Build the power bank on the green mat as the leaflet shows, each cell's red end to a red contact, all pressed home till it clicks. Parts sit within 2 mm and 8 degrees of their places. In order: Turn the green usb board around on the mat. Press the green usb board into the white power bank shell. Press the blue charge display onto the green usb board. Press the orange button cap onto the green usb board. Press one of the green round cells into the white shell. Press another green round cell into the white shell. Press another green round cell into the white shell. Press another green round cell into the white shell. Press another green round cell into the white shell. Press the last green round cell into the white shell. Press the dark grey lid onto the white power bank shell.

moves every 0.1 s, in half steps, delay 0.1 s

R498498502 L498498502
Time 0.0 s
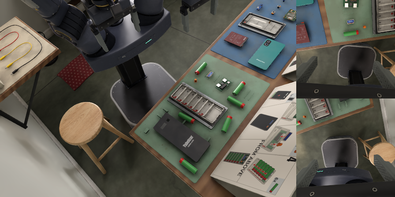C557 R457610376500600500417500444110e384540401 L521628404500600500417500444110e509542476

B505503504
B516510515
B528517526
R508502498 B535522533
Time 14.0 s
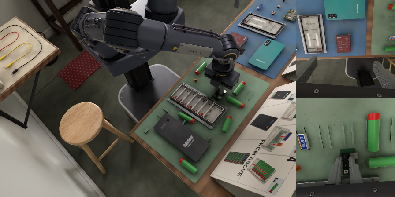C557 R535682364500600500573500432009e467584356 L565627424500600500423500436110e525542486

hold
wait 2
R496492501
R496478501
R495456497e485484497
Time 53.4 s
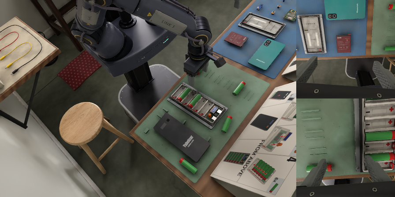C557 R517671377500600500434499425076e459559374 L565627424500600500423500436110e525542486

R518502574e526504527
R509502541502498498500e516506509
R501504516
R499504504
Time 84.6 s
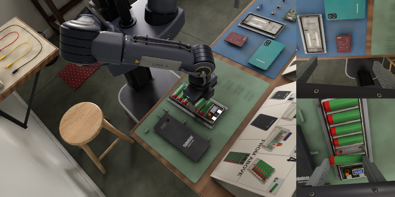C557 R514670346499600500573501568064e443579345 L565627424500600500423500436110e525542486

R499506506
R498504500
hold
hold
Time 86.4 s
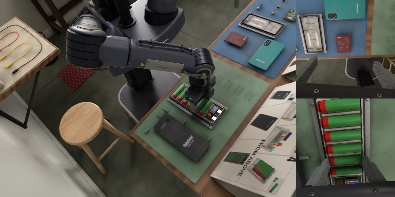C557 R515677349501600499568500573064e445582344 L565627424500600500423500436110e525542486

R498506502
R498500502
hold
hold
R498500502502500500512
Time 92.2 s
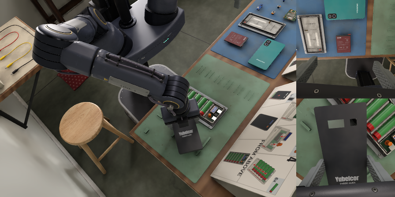C557 R499671327505600504600495507079e427577342 L565627424500600500423500436110e525542486

R519498541499606506500
R519498541499606504500
R519498539497604505500
R519498539498604502500
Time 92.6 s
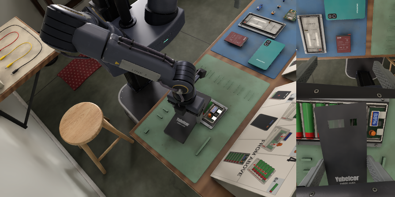C557 R503671336503600500575498434079e436570349 L565627424500600500423500436110e525542486

R517498539498604502500
R519498541496606501500
R519498541494604501500
R519498539496602499500
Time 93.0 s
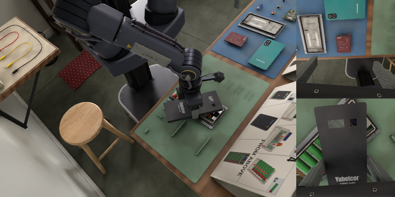C557 R507671344500600497508497400079e445565357 L565627424500600500423500436110e525542486

R516498537495602497500
R516500535495592497500
R512500526496566499500
R505502515498540498500
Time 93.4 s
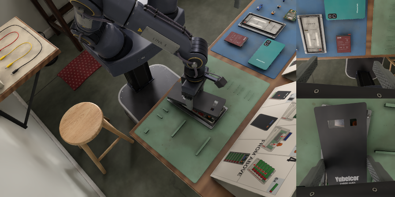C557 R511671352498600494442494419079e454561367 L565627424500600500423500436110e525542486

R501504506
R498504502500504500500
R498502500
hold
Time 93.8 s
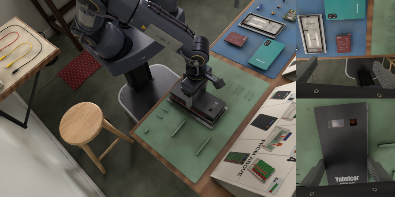C557 R512672353498600494433494426079e456561369 L565627424500600500423500436110e525542486

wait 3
R498508500500502498500
R498518500
R498520500
R498514498
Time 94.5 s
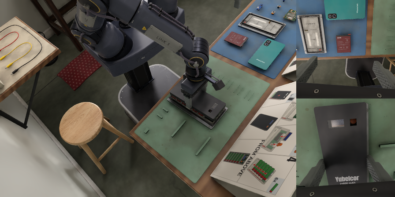C557 R512674353498600493432494427079e457561369 L565627424500600500423500436110e525542486

R499506494
R498504492
R499504494502500498500
R499502496505500497500
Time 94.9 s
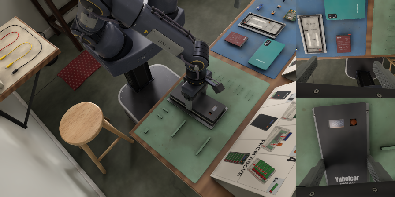C557 R512677352498600494432494427079e458563368 L565627424500600500423500436110e525542486

R500502498507500496500
R500502498507500496500
R500504500
R500504500502500498500
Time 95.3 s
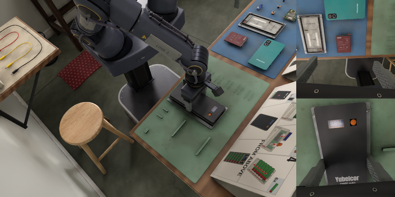C557 R511678352500600499432499427079e457564365 L565627424500600500423500436110e525542486

hold
hold
R500510500
R500518500
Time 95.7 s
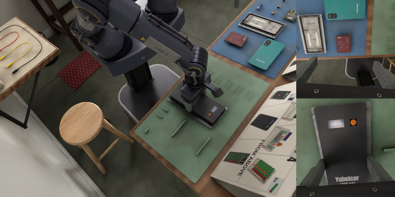C557 R511678352500600500432500427079e456564364 L565627424500600500423500436110e525542486

R500524500
R500528500
R500528500
R500526500
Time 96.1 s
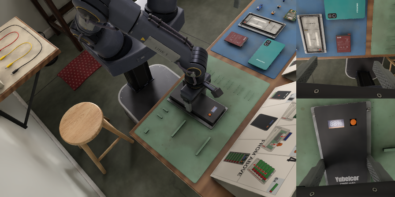C557 R511678352500600500432500427079e457565364 L565627425500600500423500436110e525542486

R500514500e502510491
R500502500
R500500500
hold
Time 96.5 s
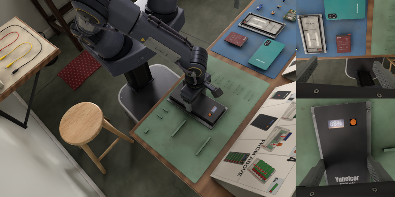C557 R511678352500600500432500427079e456565364 L565628424500600500423500436110e525542486

hold
hold
R500500500500500500521
hold
hold
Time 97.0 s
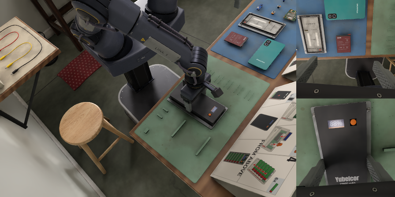C557 R511678352500600500432500427079e456565364 L565627424500600500423500436110e525542486

hold
hold
hold
R498498502
R498490500
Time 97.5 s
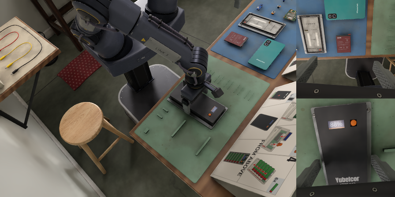C557 R512678352500600500432500427100e456565364 L565627424500600500423500436110e525542486

R498476500
R498452500
R498428502
R498416502
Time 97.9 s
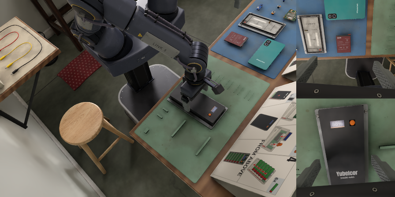C557 R512671352500600499432500427100e454562365 L565627424500600500423500436110e525542486

R498422500
R498442500
R498464500
hold
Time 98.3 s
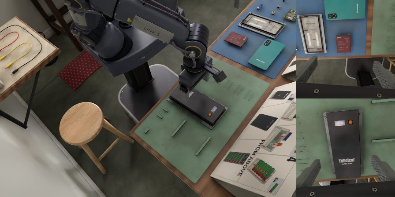C557 R512657352501600499432500427100e447556368 L565627424500600500423500436110e525542486

R498496500
hold
hold
hold
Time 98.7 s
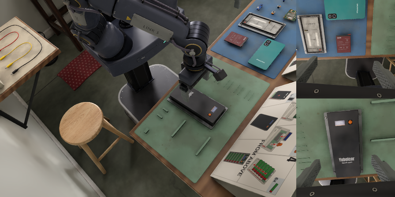C557 R512656352500600500432500427100e447555369 L565627424500600500423500436110e525542486

hold
hold
R498500500
hold
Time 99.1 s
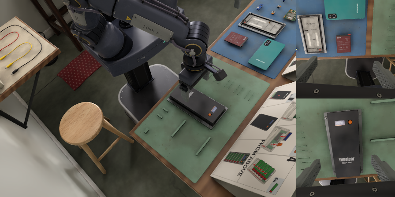C557 R512656352500600500432500427100e447555369 L565627424500600500423500436110e525542486

hold
hold
hold
hold
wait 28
done
